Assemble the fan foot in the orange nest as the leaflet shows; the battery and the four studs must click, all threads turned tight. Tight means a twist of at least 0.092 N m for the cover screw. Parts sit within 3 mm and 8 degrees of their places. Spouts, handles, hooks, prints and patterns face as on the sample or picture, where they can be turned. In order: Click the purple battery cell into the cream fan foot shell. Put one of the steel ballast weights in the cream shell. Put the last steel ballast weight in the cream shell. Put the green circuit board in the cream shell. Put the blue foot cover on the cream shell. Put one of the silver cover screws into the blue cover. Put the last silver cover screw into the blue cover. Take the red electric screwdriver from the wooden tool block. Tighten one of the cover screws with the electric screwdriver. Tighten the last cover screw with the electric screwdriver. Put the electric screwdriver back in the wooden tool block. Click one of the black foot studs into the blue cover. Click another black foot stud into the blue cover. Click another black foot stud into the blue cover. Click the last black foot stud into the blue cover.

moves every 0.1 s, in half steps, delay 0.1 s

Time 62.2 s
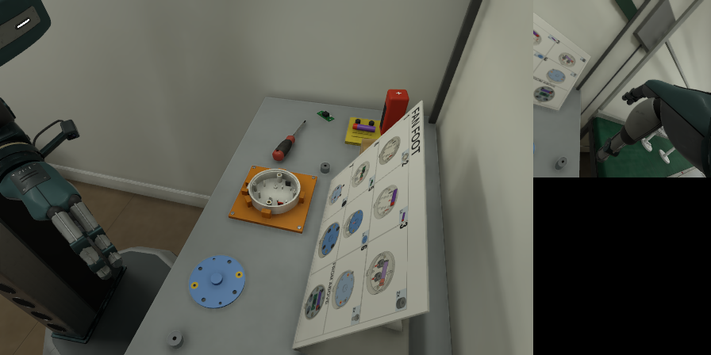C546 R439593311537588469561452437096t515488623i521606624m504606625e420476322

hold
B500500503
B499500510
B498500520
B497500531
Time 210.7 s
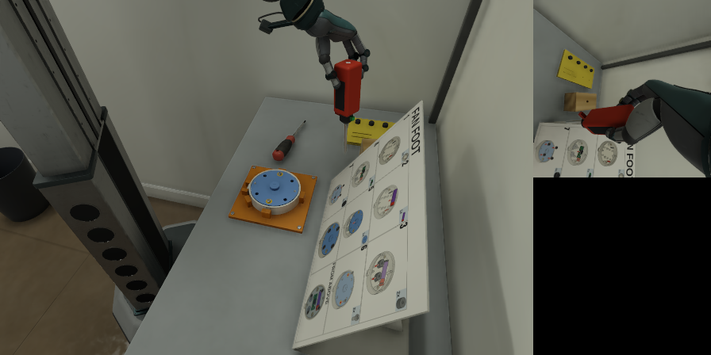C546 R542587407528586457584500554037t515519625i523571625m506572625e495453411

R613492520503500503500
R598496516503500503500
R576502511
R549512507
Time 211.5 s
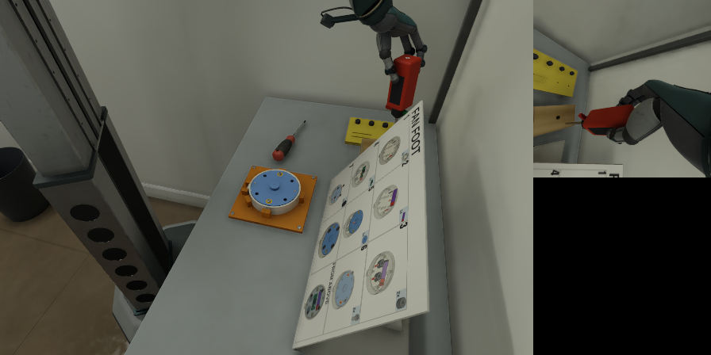C546 R566590411526588459584500554037t515519625i523571625m506573625e498460413

hold
hold
hold
hold
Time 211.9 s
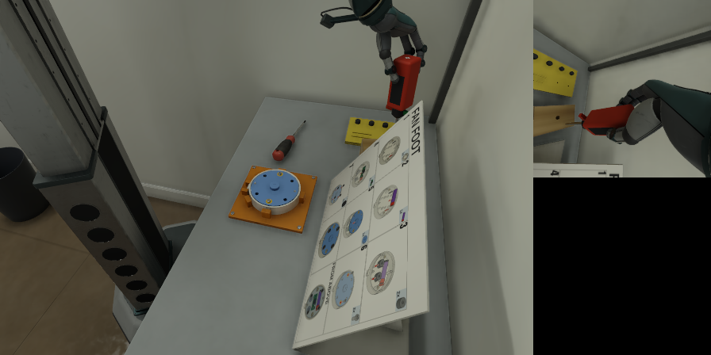C546 R566590411526588460584500554037t514519625i523571625m506573625e498460413

hold
R498496499504504501500
R500496497507508501500
R500496497513512500500
R500496497513514500500
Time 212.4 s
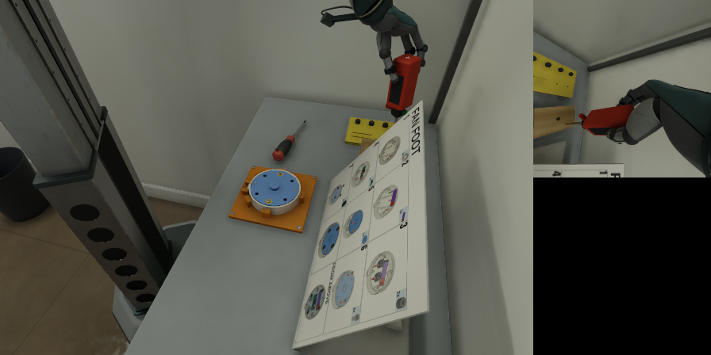C546 R566590411525589461585499552037t514519625i523571625m506573625e498460413

R500496497513514500500
R500496497508510499500
hold
Rt500514497
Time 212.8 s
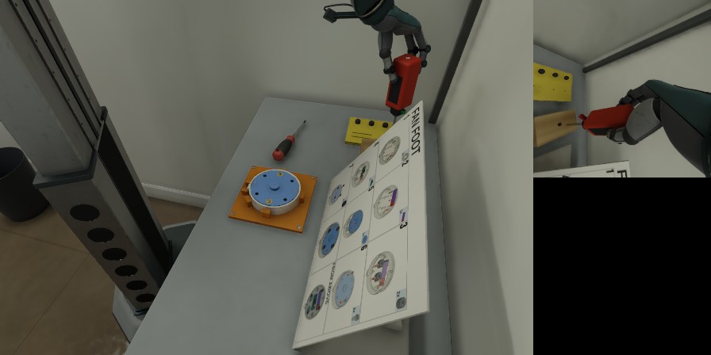C546 R566590410522592467590494543037t514519625i523571625m506573625e497460412

hold
hold
hold
hold
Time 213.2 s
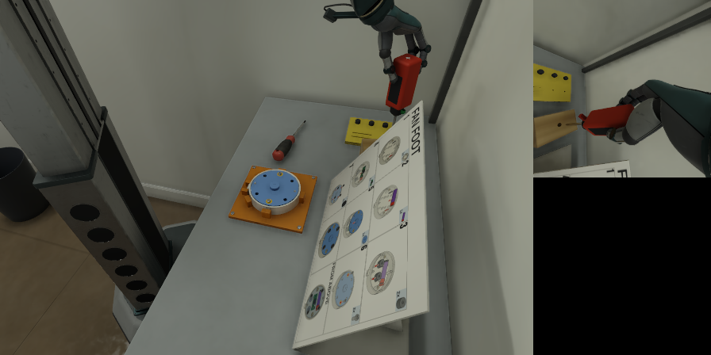C546 R566590410522592467590494543037t515519624i523571625m506573625e497460412

hold
hold
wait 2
R498508499503504503500
R497518497506506505500
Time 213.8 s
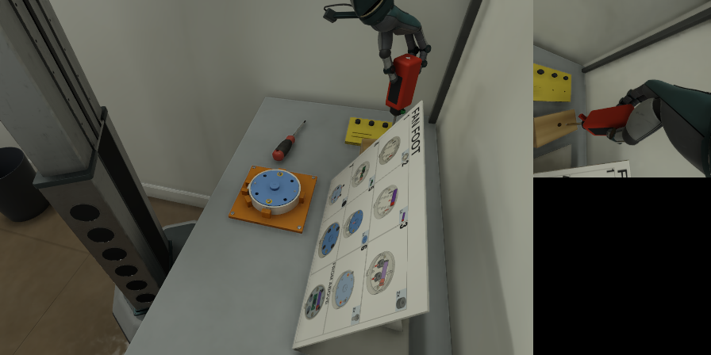C546 R566590410522592467590494543037t515519624i523571625m506573625e498460412

R497528497505506504500
R498534499
R500544500
R499550502
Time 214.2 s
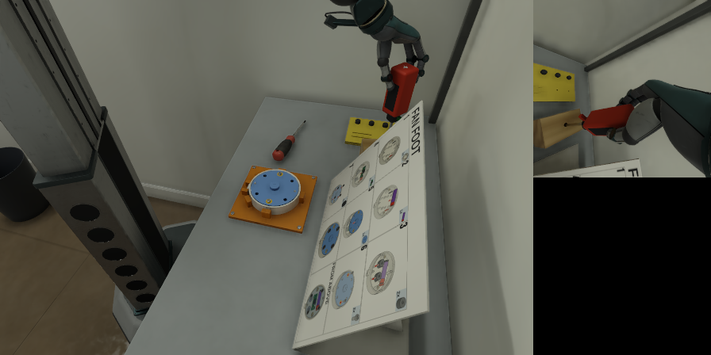C546 R566595410519593469591495540037t515519624i523571625m506573625e499464412

R499554502
R499550502
R500538500
R500524500t501514498m500494499
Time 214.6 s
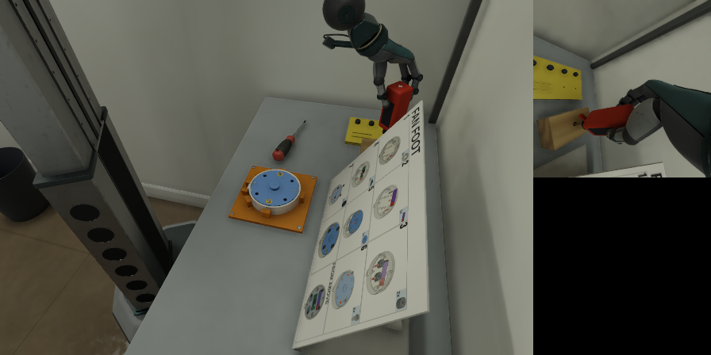C546 R566607410518593469591495540037t515519624i523571625m506573625e502476412

hold
hold
R497500500
hold
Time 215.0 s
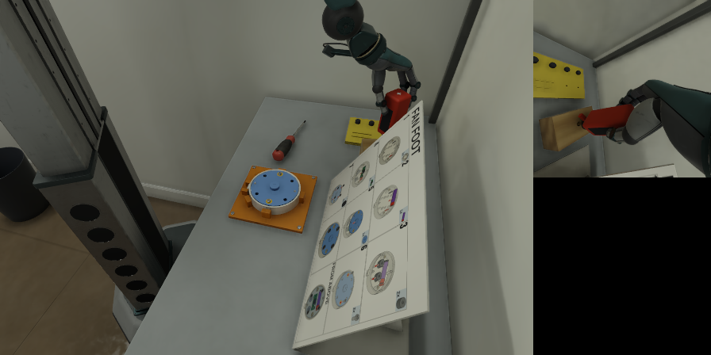C546 R566610410519593469591495540038t515519625i523571625m506573625e502477412

hold
hold
R501498498506506505500t501512498i500494499
R503498500514514509500t501511498m500495499
R505498497521526512500t501510498i500495499
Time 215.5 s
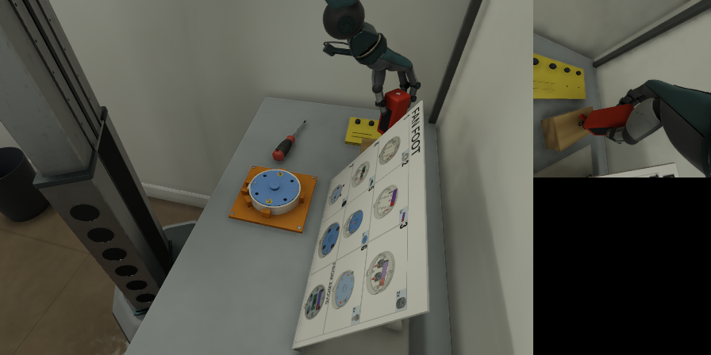C546 R566610410516594471593496537038t516519625i524571626m506573625e502477412

R504498495529536516500t500510498
R504498495534544512500t500510498m500496499
R501498496535548508500
R499498494534546502500t500509499m500497500
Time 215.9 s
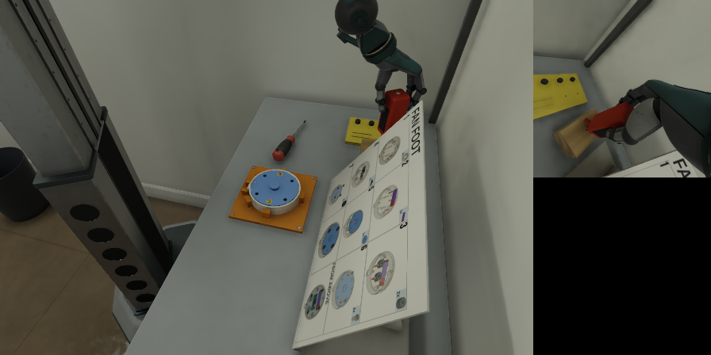C546 R566610410502599489599499511038t516519624i524571626m506572625e502476410

R499498494531542500500
R500498497524532499500i499496499
R500500500516522500500t500507499i499497499m500497500
Rt500502500i500499500m500499500
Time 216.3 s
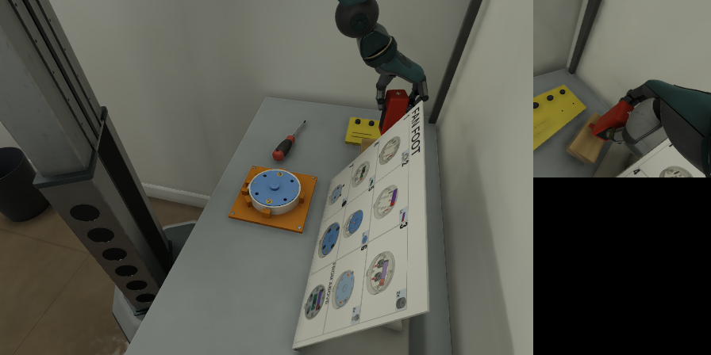C546 R566610410502600509599500483038t515519625i524571626m506573625e502477408

R499500502503504500500t501499500i500501500m500501500
Rt501497500i500503500m500503500
Rt501495500i500505500m500505500
Rt500492500i500511500m500510500
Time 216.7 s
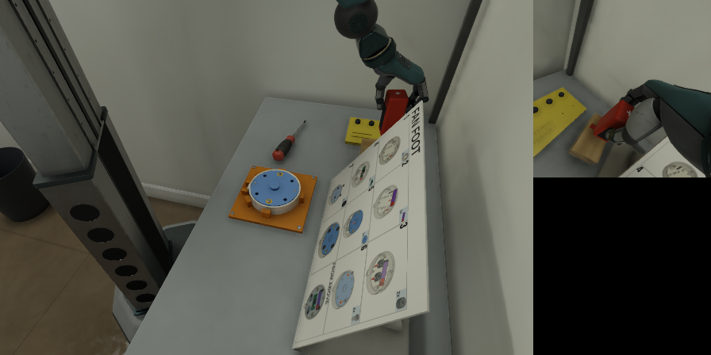C546 R566610410502599510598500481043t515516625i524573626m506575625e502477408

Rt500495500i500509500m500507501
Rm500504500
hold
Ri500500499
Ri500499500
Rt500501500
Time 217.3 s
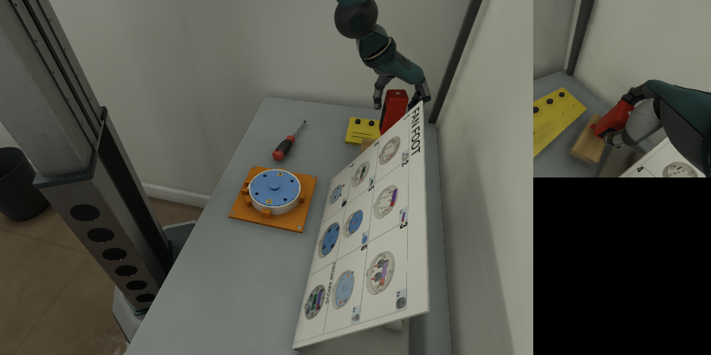C546 R566610410502599510598500481056t515511625i524582626m506582625e502477408

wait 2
R500484500
R500466500
R500446500
R500438500
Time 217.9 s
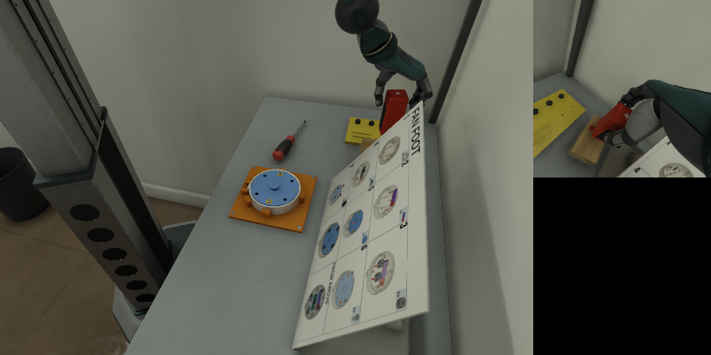C546 R566605410502599510598500481056t515511625i524582626m506582625e501471408

R500444500
R500460500
R500480500
hold
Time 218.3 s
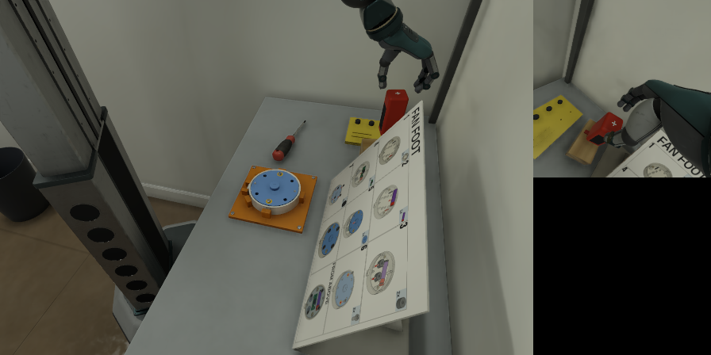C546 R566595410502599510598500481056t515511625i524582626m506582625e499463408

R500498500
hold
Ri500501500
Rt499497500i499504500m500495499
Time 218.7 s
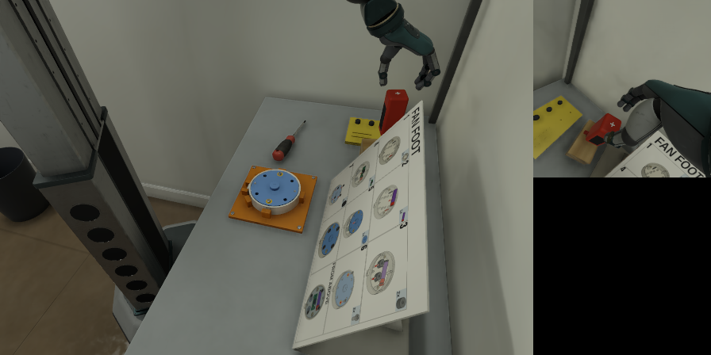C546 R566595410502599510598500481056t515511625i524582626m506582625e498463408

Rt500490501i497512501m499479489
Rt499482500i494517500m499466471
Rt500480498i494517498m500468456
Ri494512497m501482462
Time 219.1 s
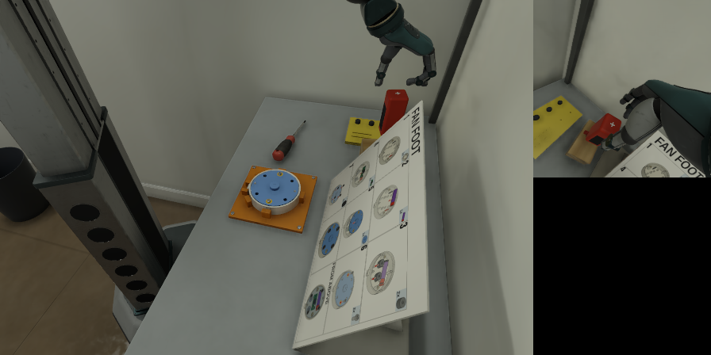C546 R566595410502599510598500481064t515495625i518599626m505549597e498463408

Ri497506498
Rm500499492
hold
hold
hold
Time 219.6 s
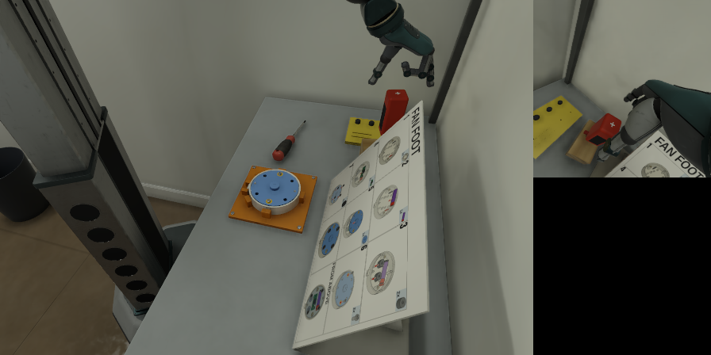C546 R566595410502599510598500481071t515488623i515605624m506543575e498463408

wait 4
Re497500500
R500498500e494502501
Re492502501
Re489504501
Re486506501
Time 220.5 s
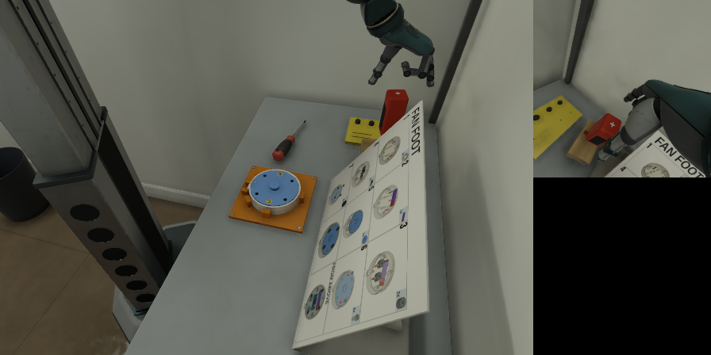C546 R566594410502599510598500481071t515488623i515605624m506543575e497464408

Re486506501
Re486506501
Re486506501
Re483508502
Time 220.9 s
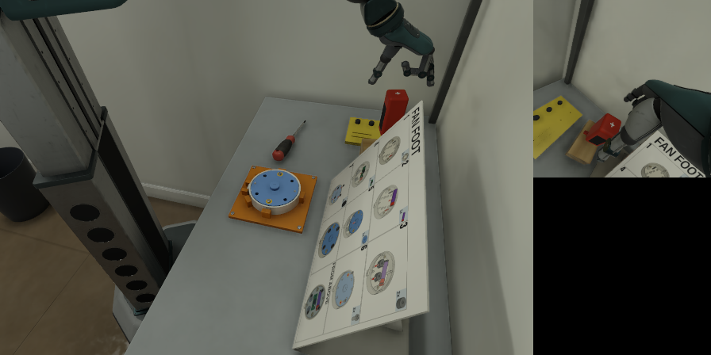C546 R566594410502599510598500481071t515488623i515605624m506543575e494465409

Re483510502
Re482510500
Re482510500
Re482512500
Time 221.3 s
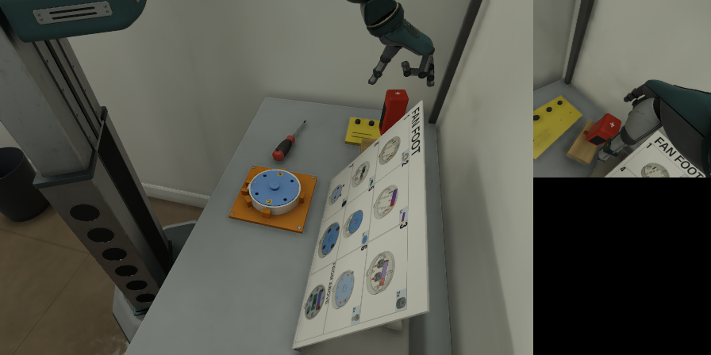C546 R566594410502599510598500481071t515488623i515605624m506543575e491467409

R500500500e484512500
Re489510501
R500502500e492506501
Re494506501
